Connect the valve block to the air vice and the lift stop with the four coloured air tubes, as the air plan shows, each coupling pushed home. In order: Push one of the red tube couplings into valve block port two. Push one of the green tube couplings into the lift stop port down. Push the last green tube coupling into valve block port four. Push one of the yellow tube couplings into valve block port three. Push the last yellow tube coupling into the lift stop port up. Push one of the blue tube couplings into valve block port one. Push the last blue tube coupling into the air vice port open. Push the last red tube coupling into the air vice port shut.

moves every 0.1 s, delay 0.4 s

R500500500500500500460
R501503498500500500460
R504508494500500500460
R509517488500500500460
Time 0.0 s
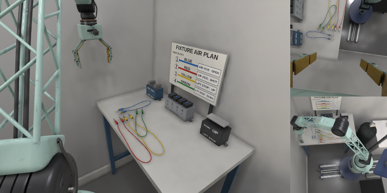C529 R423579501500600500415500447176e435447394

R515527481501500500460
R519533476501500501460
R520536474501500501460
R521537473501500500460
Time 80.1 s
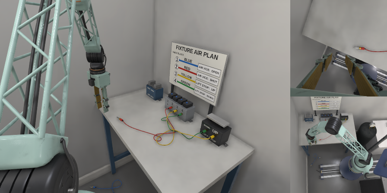C529 R427641473499600500572501430060e433458406

R461497471499508501500
R464497472499508501500
R473498479499506501500
R483498487499503501500
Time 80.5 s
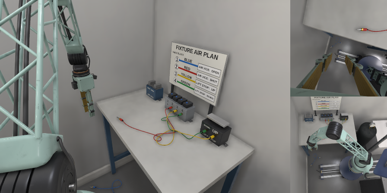C529 R410639460500600501562501422060e422453399

R492499494
R497500498498501501500
hold
hold
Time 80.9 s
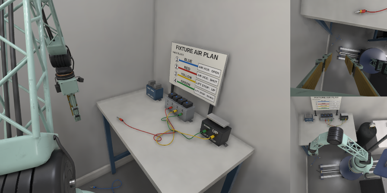C529 R396638449501600502554501416060e413450393

hold
hold
R500503500e501503500
R500510500e500510500
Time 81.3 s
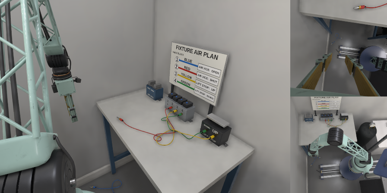C529 R395638449500600500553500415060e413450393

R500517500e500517500
R500523501e500522501
R500527500e499525503
R500527500e499524503
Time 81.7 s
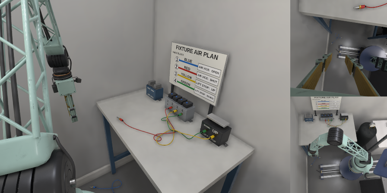C529 R395639449500600500553500415060e413452394

R500523500e500521501
R500520500e500520499
R500520500e501520498
R500521500e500521499
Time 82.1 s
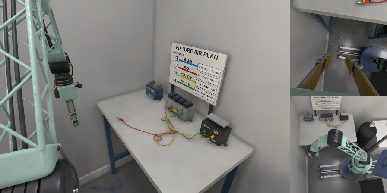C529 R395649449500600500553500415060e413463395

R500520500e500520499
R500520500e500520499
R500520500e500520499
R500521500e500521500
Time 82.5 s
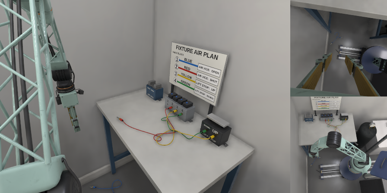C529 R395658449500600500553500415060e413472395

R500518500e501519498
R500513500e502515495
hold
hold
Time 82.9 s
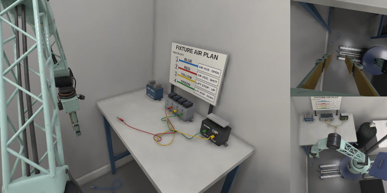C529 R395667449500600500553500415060e413480395

hold
hold
hold
R499505502500501500484
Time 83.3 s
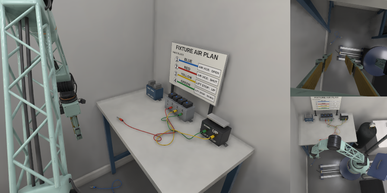C529 R395671449500600500553500415060e414484393

R496512505500502500500
R492521509500505500500
R490528513500508500500
R487537516500509500500
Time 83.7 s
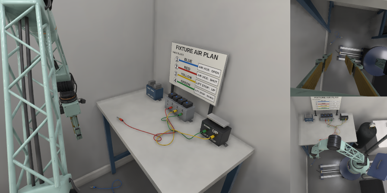C529 R395672449500600500553500415060e413485394

R485542518501510500500
R484544519501511500500
R484544519502511500500
R485545518502511501500
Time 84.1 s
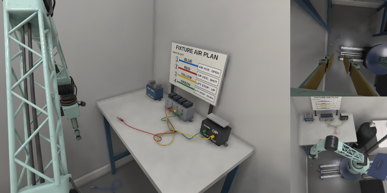C529 R391681453500600499545499411044e408494404

R487545516502510501500
R490546513502509501500
R492548510502508501500
R495549506502506501500
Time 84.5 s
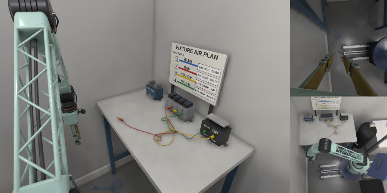C529 R385700461501600499530498405044e401511416

R498550503502505501500
R499550502502505501500
R499551502502504501500
R499551501502504501500
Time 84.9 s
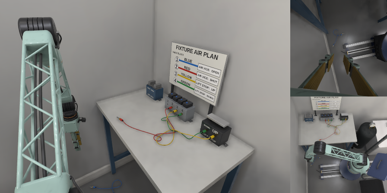C529 R381720467501600498518498402044e396529427

R499551501502505500500
R499550502502505500500
R499550502502504501500
R500550502502504501500
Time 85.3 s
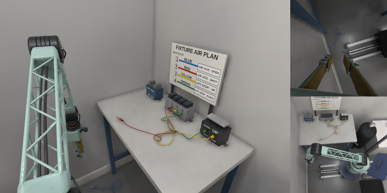C529 R380742468500600499511499401044e393547435

R500550502502505501500
R499549502502505501500
R500548502501504500500
R500546504501503500500
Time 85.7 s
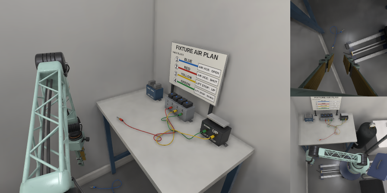C529 R380763468501600499504499400044e390567442

R501544506502502501500
R502541508
R503539510
R503538511
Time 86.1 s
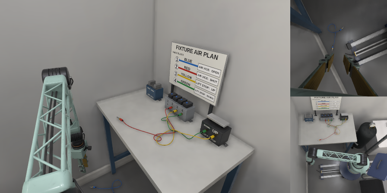C529 R380784469501600498497498400044e389587446

R504537510
R504537510
R504537511
R503538511
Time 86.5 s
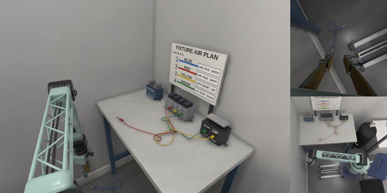C529 R381802473500600499496499400044e390605448

R503537511
R503533510
R503527508
R502519506
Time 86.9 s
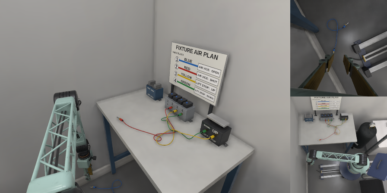C529 R382818477500600498496498400044e393622448

R501512504
R501506502
hold
hold
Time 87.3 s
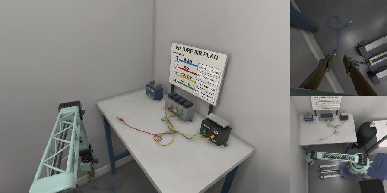C529 R383831481500600499496499400044e395635447

hold
hold
R499505501500500500496
R499511502
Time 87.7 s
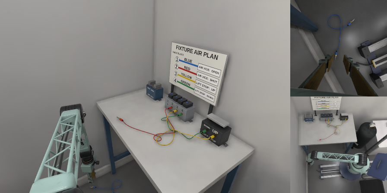C529 R384834482500600500496500400044e395637447

R499520504
R499527506500500500506
R498532507
R498532506
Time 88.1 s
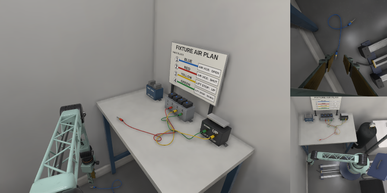C529 R383835482500600500496500400044e395639447

R498530505
R499527504
R500523502
R500520501
